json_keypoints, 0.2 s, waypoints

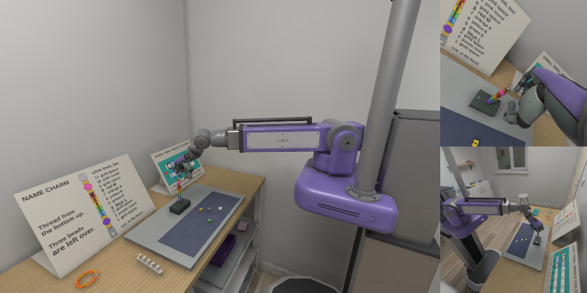R 626 214 972, 0 -1 -100, 100 -3 0, 8, tips 18 28 104, 18 67 105, 7 36 87, -8 32 78, -18 32 70. Camera 37 866 1398, 49 -82 -30, -86 -51 0
{"arm": {"points": [626.6, 214.6, 1092.2, 612.3, 214.0, 972.3, 640.2, 213.1, 972.2], "thumb": [17.6, 28.2, 103.9], "index": [17.8, 66.5, 105.4], "middle": [6.7, 35.7, 86.7], "ring": [-8.3, 31.7, 77.7], "little": [-18.4, 32.4, 69.9]}}

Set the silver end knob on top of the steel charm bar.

{"arm": {"points": [622.7, 200.0, 1095.3, 608.9, 196.9, 975.4, 635.8, 203.6, 975.3], "thumb": [17.5, 28.4, 103.9], "index": [17.7, 66.4, 105.4], "middle": [6.7, 36.0, 85.9], "ring": [-8.3, 31.4, 77.1], "little": [-17.9, 32.6, 69.8]}}
